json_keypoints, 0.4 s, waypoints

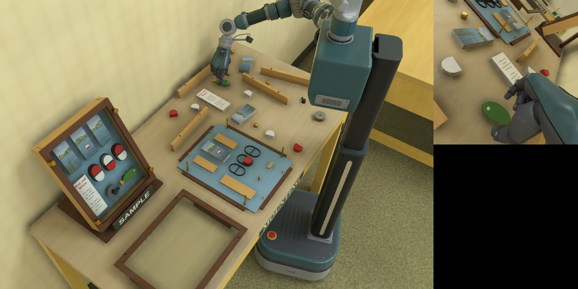R 481 -283 43, 0 -1 -100, 7 100 -1, 35, tips 15 12 124, 15 81 125, 6 43 75, -10 40 66, -22 40 60. Base. Camera 133 1117 1326, 17 -61 -77, -97 -26 0
{"arm": {"points": [480.5, -282.0, 163.4, 479.1, -310.3, 43.6, 482.8, -255.8, 43.1], "thumb": [14.9, 12.3, 124.3], "index": [15.3, 80.6, 125.2], "middle": [6.3, 43.3, 74.5], "ring": [-9.7, 40.2, 65.9], "little": [-21.6, 39.5, 59.7]}, "base": [0.0, 0.0, 0.000]}

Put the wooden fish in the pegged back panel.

{"arm": {"points": [483.5, -280.3, 149.2, 482.0, -303.3, 29.4, 485.7, -258.9, 29.1], "thumb": [15.0, 19.5, 124.4], "index": [15.2, 73.2, 125.3], "middle": [6.3, 43.3, 74.6], "ring": [-9.8, 40.0, 65.8], "little": [-21.5, 39.5, 59.8]}, "base": [-0.2, 0.1, 0.000]}
